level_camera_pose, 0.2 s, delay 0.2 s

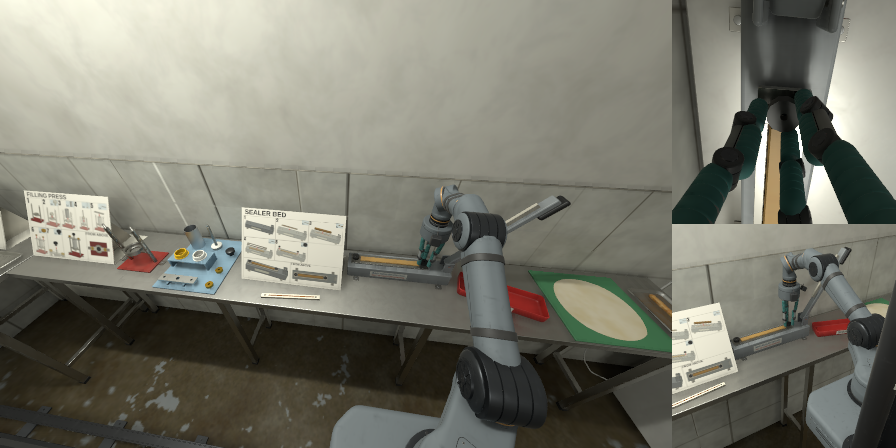R 357 683 612, 0 100 0, 65 0 -76, 28. Camera 775, 0 63 78, 100 0 0
R589671403500600500565500424028

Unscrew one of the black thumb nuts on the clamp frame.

R589670403500600499560500420044
